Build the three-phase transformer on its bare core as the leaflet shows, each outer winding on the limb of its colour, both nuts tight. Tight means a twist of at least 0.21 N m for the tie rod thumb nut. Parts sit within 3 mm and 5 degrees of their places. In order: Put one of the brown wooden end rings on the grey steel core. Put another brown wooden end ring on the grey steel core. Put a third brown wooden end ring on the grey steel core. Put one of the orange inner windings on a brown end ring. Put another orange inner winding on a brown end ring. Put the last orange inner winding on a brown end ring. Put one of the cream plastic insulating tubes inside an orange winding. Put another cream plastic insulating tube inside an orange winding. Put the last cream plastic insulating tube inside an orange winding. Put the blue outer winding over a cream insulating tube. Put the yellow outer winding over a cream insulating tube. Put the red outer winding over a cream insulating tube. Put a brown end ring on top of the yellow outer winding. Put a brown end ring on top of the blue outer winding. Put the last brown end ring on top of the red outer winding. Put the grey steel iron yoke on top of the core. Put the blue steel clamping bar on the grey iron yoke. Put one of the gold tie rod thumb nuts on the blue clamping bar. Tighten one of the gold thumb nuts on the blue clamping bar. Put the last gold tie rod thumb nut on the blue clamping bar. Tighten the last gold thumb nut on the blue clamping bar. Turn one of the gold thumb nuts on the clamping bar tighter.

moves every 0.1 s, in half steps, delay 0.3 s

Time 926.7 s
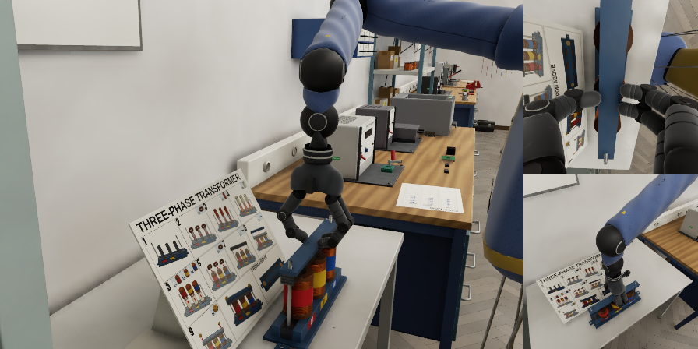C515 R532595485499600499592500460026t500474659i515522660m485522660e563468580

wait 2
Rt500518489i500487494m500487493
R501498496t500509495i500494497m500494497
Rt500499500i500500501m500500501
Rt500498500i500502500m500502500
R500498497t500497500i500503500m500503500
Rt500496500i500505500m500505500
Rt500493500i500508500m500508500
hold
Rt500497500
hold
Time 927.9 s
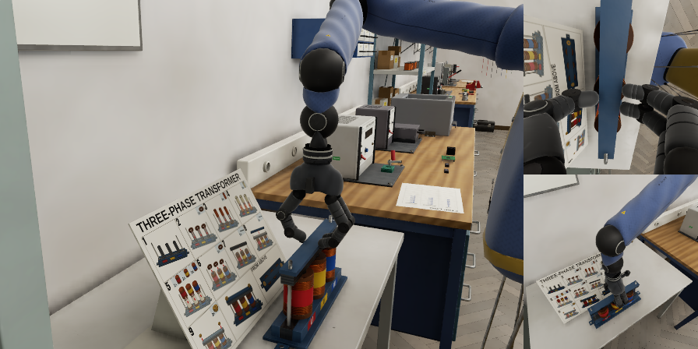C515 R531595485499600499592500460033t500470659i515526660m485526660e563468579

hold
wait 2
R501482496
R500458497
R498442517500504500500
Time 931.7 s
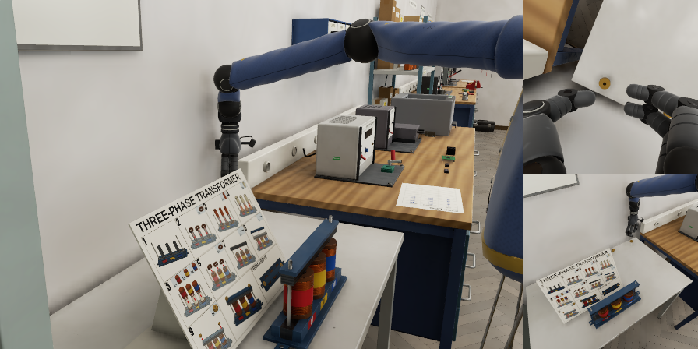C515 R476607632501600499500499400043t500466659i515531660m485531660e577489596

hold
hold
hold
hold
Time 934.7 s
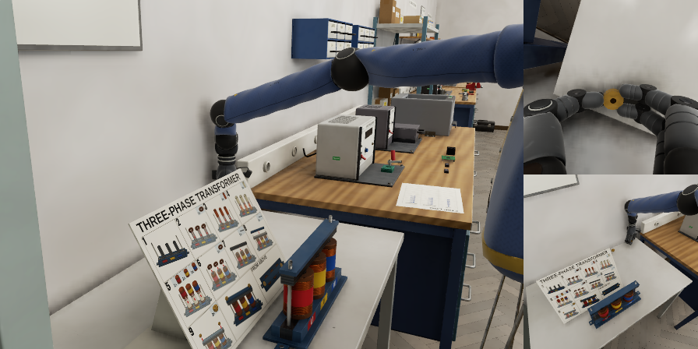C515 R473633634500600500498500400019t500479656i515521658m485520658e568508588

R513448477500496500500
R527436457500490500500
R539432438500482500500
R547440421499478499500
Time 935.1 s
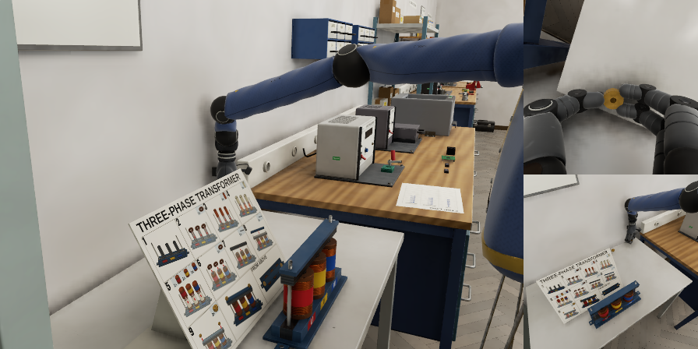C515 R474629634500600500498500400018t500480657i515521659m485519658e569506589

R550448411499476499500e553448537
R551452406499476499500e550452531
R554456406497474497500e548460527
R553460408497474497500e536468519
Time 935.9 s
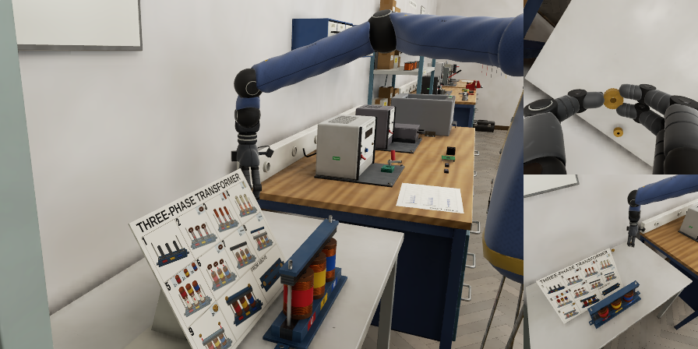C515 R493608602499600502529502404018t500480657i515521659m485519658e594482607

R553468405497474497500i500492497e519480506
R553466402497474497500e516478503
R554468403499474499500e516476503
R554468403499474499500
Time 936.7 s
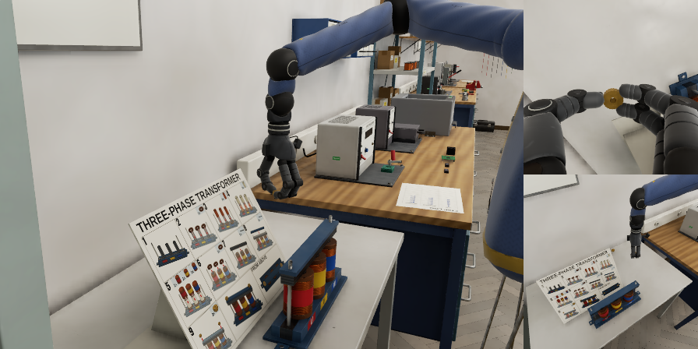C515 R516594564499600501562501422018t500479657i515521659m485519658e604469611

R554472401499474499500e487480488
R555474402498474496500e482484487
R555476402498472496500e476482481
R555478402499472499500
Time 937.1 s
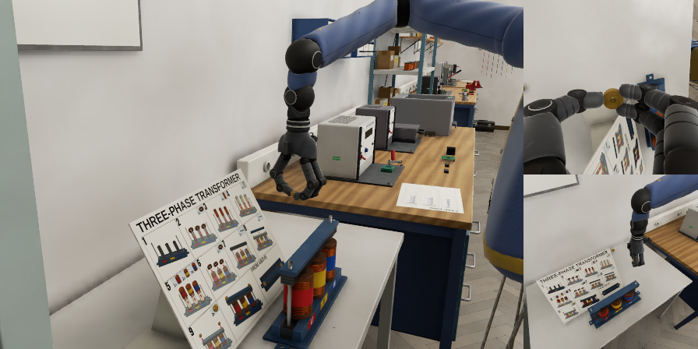C515 R527589544499600501576501435018t500479657i515521659m485519658e604464610

R554482403499474499500
R552492409499476499500
R531516442499484499500
R511534475e483526498
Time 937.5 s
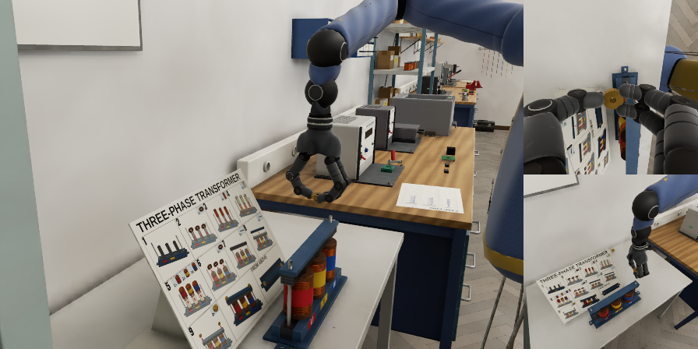C515 R539584525499600501587501451018t500479657i515521659m485519658e599459606

R501528496
R500510500
hold
hold
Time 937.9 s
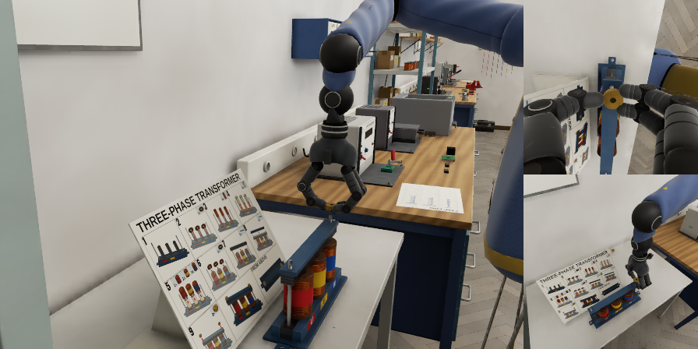C515 R544588515499600501592501460018t500479657i515521659m485519658e592461602

hold
hold
hold
hold
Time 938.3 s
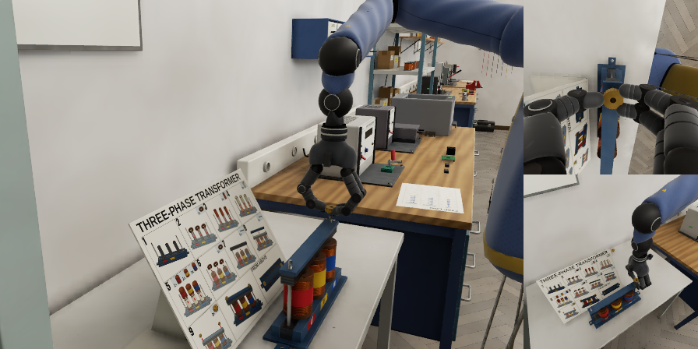C515 R544589516500600500591500460018t500479657i515521659m485519658e592462602

hold
R500498497
R499502499
R500506500
R501508499
R501508496
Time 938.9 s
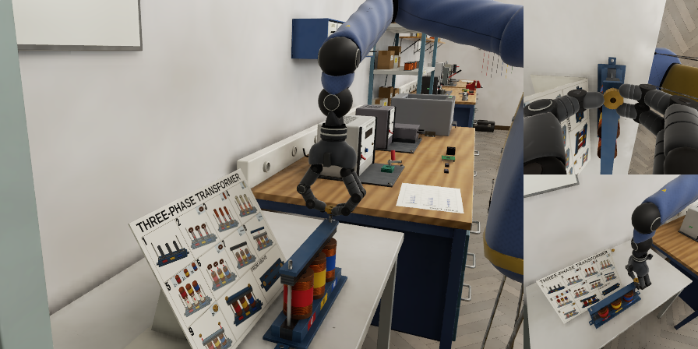C515 R544589516500600500591500460018t500479657i515521659m485519658e592462602

R501508496
R500508497
R500506497
R500506497
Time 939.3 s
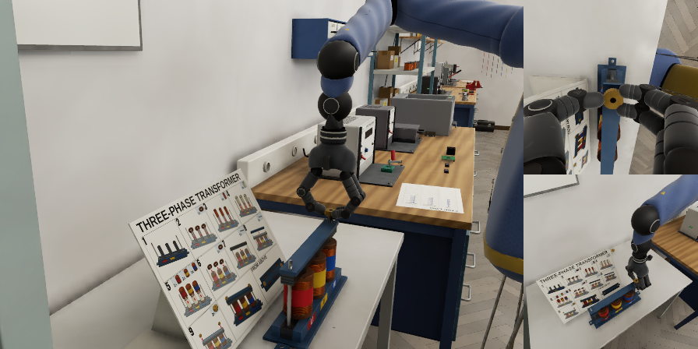C515 R544591516500600500591500460018t500479657i515521659m485519658e592463602

R500506497
R500506497
R500498497
hold
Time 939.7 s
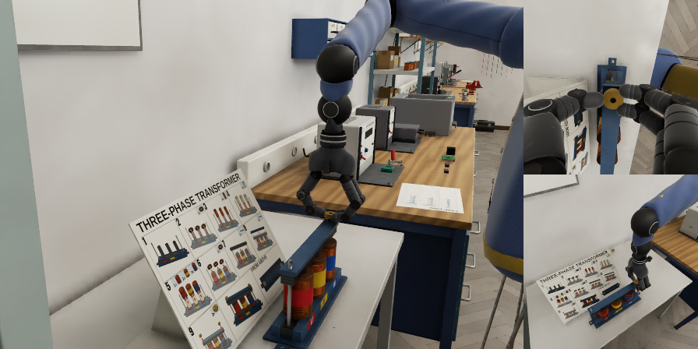C515 R544593516500600500591500460018t500479657i515521659m485519658e591465603

hold
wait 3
R501498499500540500500
R501498499501580499500
R503498500501598499500e506514508
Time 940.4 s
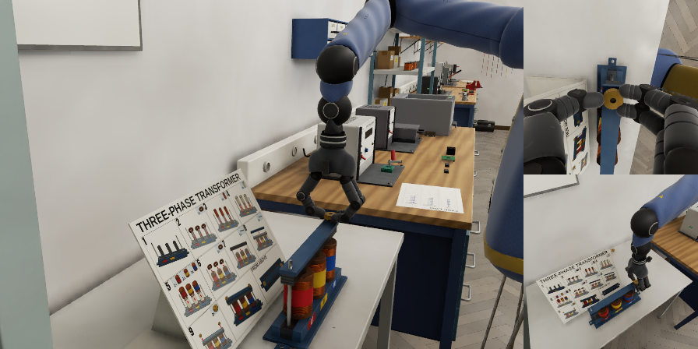C515 R544594516500600500591500460018t500479657i515521659m485519658e591465602

R501500499500598500500
R501500499500600500500e509512508
R504500498500600500500
R503498497501600499500t500508497i500491496
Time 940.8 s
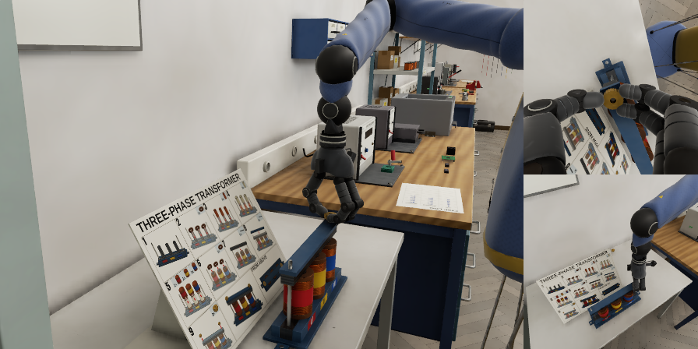C515 R544594516500600500565500424018t500479657i515521659m485519658e591467603

R503498497501598499500e506514508
R503500497501598499500
R504500496500598500500e509514508
R504500496500600500500
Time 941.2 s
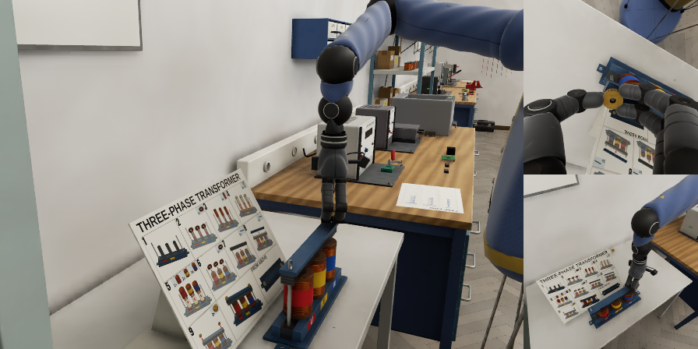C515 R545594516500600500489500401018t500479657i515520659m485519658e592470604

R503500494500598500500e506514505
R503500494501598499500
R503498494501598499500e501508501
R501500493501600499500
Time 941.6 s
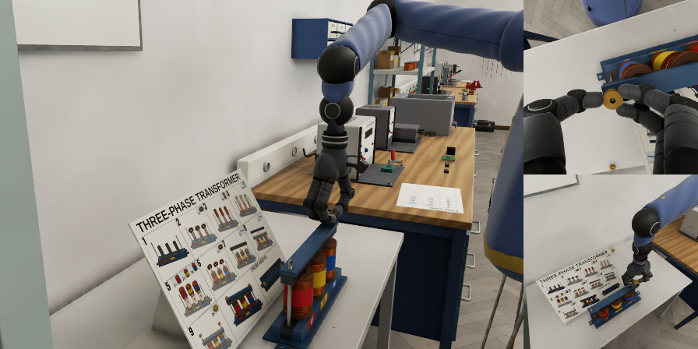C515 R545594516500600500427500432018t500479657i515520658m485519658e593472605

R501500493500594500500
R501500496500562500500
R501500496500526500500
hold
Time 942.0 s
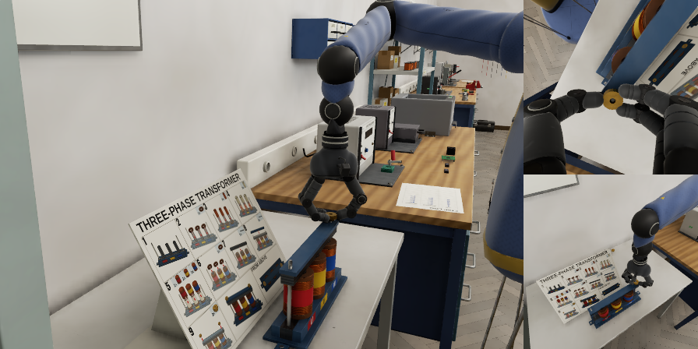C515 R545594516500600500400500497018t500479657i515520658m485519658e592474605

hold
R500498497500500500500
hold
hold
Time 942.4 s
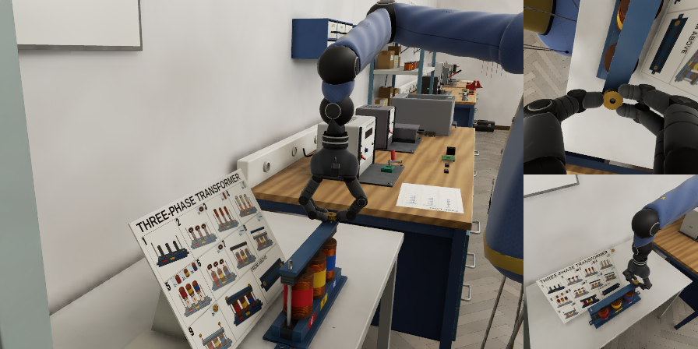C515 R545594516500600500401500517018t500479657i515520658m485519658e593476606

hold
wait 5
R501498496500498500500t500504498i500496499m500497499e504492501
R501500496500496500500t500501500i500499500m500499500e500480494
R500500494501496501500t500498500i500501500m500501500e497474492
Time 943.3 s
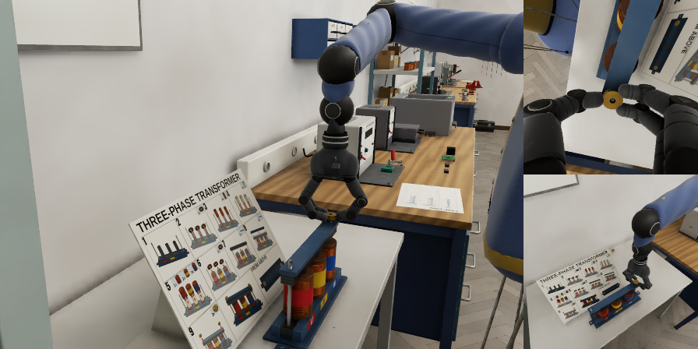C515 R545594516500600500401500517018t500479657i515520658m485519658e593476606

R498500496501490501500t500497500i500503500m500503500e498476493
R500500497500458500500t500497500i500503500m500504500
R501496499500422500500e504490498
R500496500500404500500
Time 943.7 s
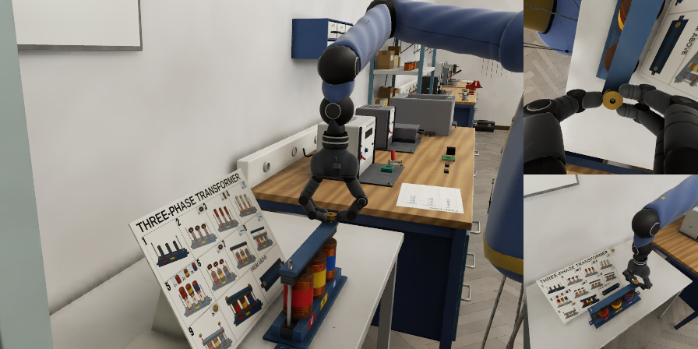C515 R545594516500600500401500515019t500478657i515521659m485519658e592471605

R500496500500400500500t500499500i500501500e504488498
R500496500500400500500t500499501m500501501
R499496499500400500500t500499501i500501501
R499496499500400500500t500499501i500501501m500502502e504492501
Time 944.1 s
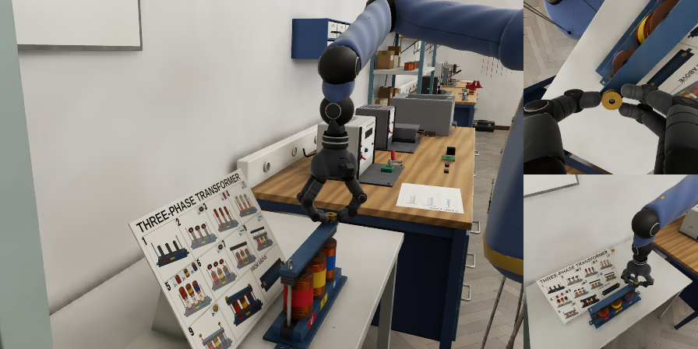C515 R545594516500600500405500469026t500475657i515524659m485523658e592468604

R499496499500400500500i500501501
R497496497500400500500e503486500
R498496496500400500500i500501500
R498496496500400500500
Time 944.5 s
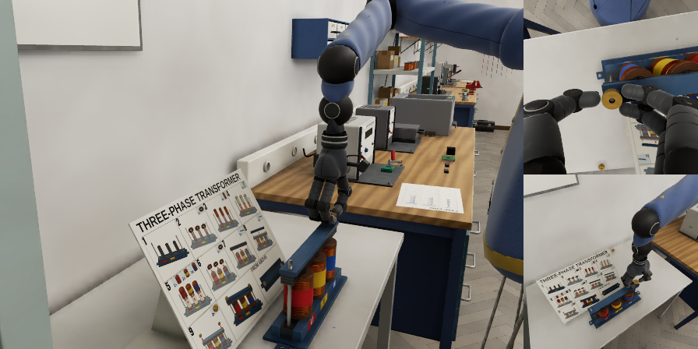C515 R545594516500600500450500414028t500473658i515525660m485524659e592466603

R498498496500400500500e501488499
R498498496499402501500
R498494496499402501500
R500494497500402500500e503490500
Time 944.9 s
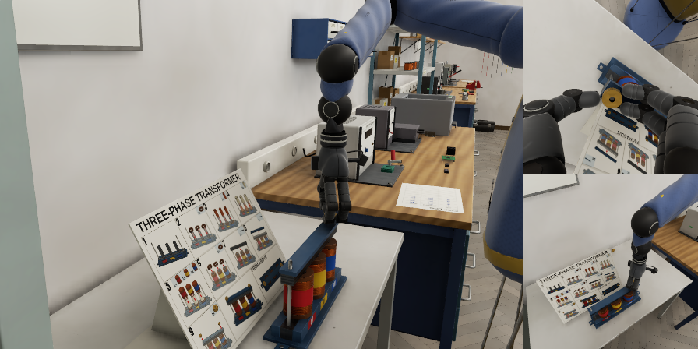C515 R544593516500600500520500402030t500473659i515525660m485525660e591463602

R500496497501404501500
R500498494501404501500e502508504
R500498494500402500500
R501496496500400500500
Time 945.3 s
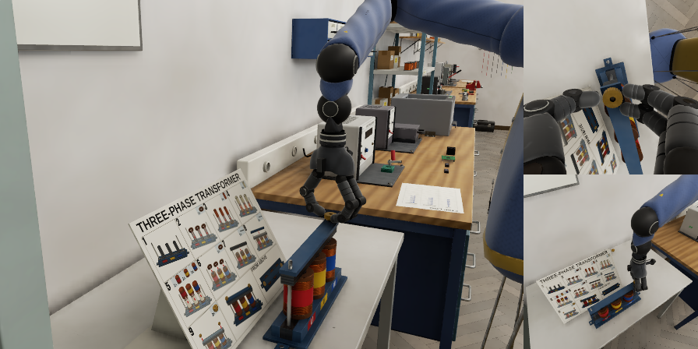C515 R544593516500600500579500439030t500473659i515526660m485525660e591461601

R501496496499400501500e504490498
R501496493500400500500
R501496496500400500500
R501496496500400500500e503488497
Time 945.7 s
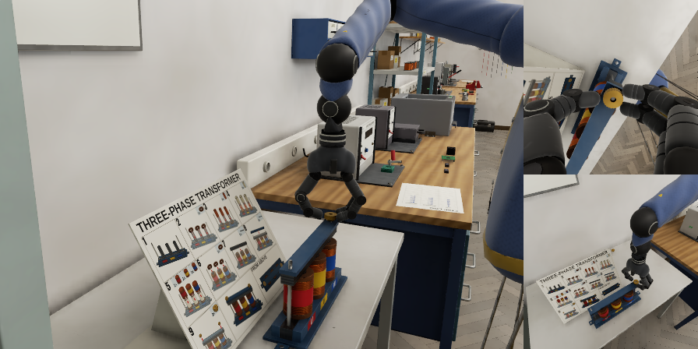C515 R544593516500600500600500506030t500473659i515526660m485525660e590461601

R503496497499400501500
R503496494499402501500
R504496496500402500500e501490496
R503496497500400500500
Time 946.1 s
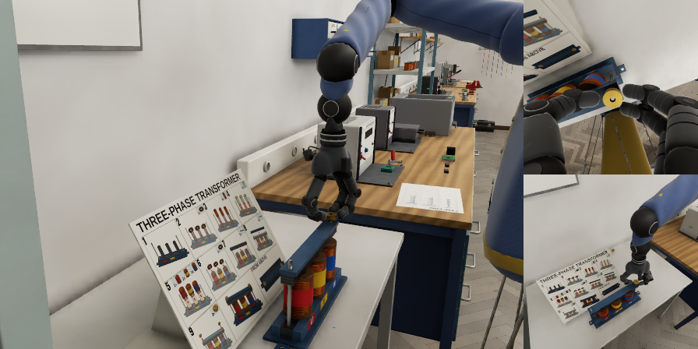C515 R544592515500600500571500570030t500473659i515526660m485525660e590458599

R501496496500400500500
R503496497500400500500e503488497
R503496497500400500500
R501496499500400500500
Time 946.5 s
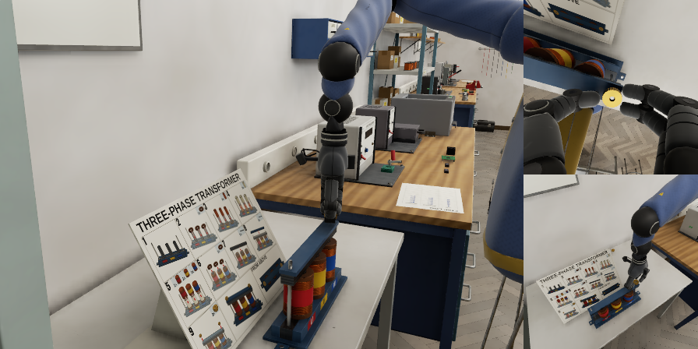C515 R545592515500600500507500600030t500473659i515526660m485525660e589455598

R503498500500402500500e507492504
R503496500499430501500
R501496496500466500500
R501498496500492500500
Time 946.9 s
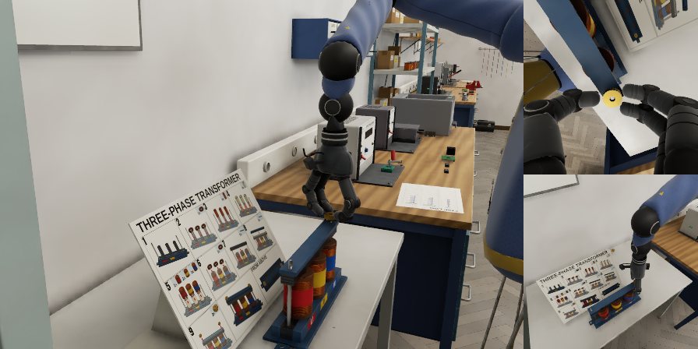C515 R545592515500600500446500584030t500473659i515526660m485525660e589452597

hold
R500498497t500502500i500498500m500498500
R500498497500502500500t500505500i500495500m500495500
Rt500505500m500495500
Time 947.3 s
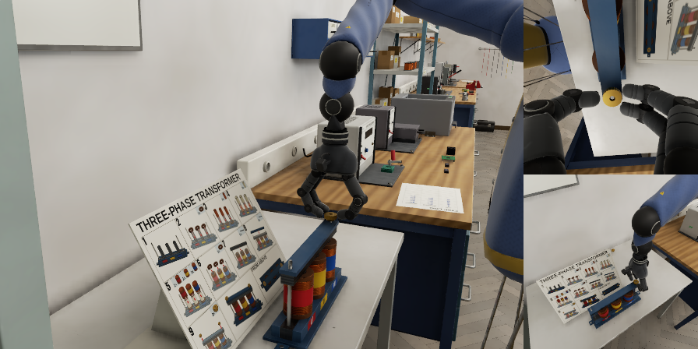C515 R545592515500600500417500555030t500473659i515526660m485525660e589451596

R500498497500504500500t500504500i500495500m500495500
R498496496500504500500t500499500i500499500m500499500
R498498496500530500500t500504497i500496498m500495497
R498498496500568500500t500510494i500492496m500491495e501508501
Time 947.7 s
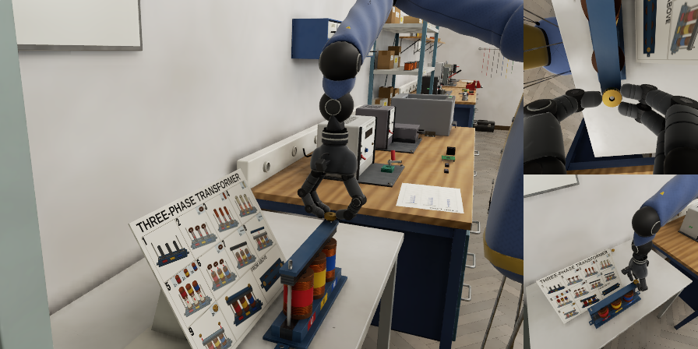C515 R545592515500600500417500556022t500477659i515522660m485522660e590451597

R498498496501594499500t500512493i500491495m500489494
R498498496501600499500t500513494i500490496m500486494
R498498496500600500500i500491496m500487494e506520511
R498498496501600501500t500511495
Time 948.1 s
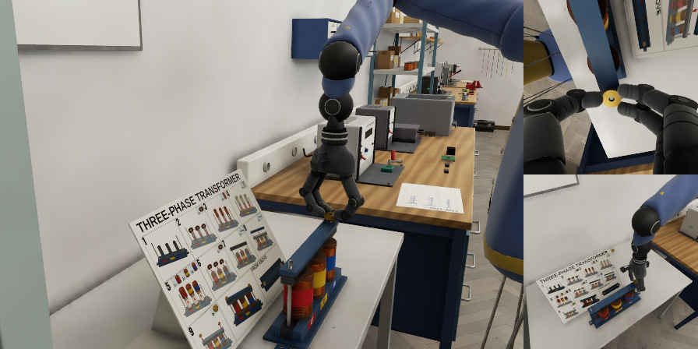C515 R545592515500600500433500574019t500478658i515518659m485521660e590452597

R498500496501598501500t500509496i500493497m500488495e503514508
R498500496500600500500t500508496m500489495
R498500496501600499500m500490495
R500500497501598499500t500507497i500494497e503516508
